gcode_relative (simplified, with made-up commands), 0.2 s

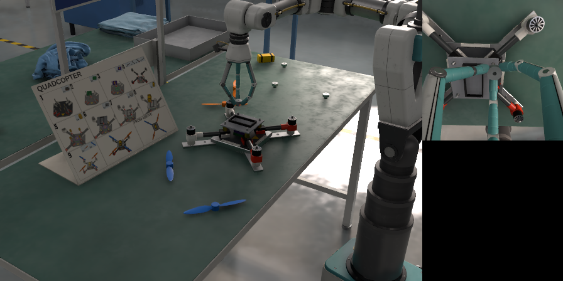R 502 159 117, 0 -1 -100, -28 -96 1, 18, tips 0 -12 198, 15 9 199, -13 9 199. Base. Camera -513 1300 817, 62 -62 -49, -71 -71 0

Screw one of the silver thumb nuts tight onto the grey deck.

G91 G1 X-0.3 Y0.7 Z0.1 A0.0 B0.0 C0.0 S2.9
